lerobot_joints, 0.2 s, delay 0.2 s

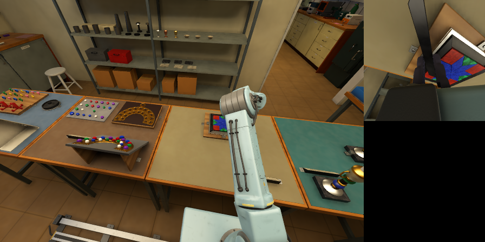R joints -16 60 -44 79 28 67 82, 678 -78 67, 5 -1 -100, -67 75 -4, 16. Torso joints 532. Base. Camera 20 199 703, 70 12 -71, 17 -99 0
{"j1.pos": -16.2, "j2.pos": 60.2, "j3.pos": -44.3, "j4.pos": 78.9, "j5.pos": 28.5, "j6.pos": 66.5, "j7.pos": 82.3, "grip.pos": 23, "t1.pos": 532.5, "forward.pos": 0.0, "left.pos": 0.0, "turn_left.pos": 0.0}

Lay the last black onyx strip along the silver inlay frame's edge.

{"j1.pos": -19.8, "j2.pos": 56.2, "j3.pos": -40.0, "j4.pos": 84.8, "j5.pos": 27.2, "j6.pos": 60.0, "j7.pos": 71.3, "grip.pos": 0, "t1.pos": 532.5, "forward.pos": 0.0, "left.pos": -0.2, "turn_left.pos": 0.0}
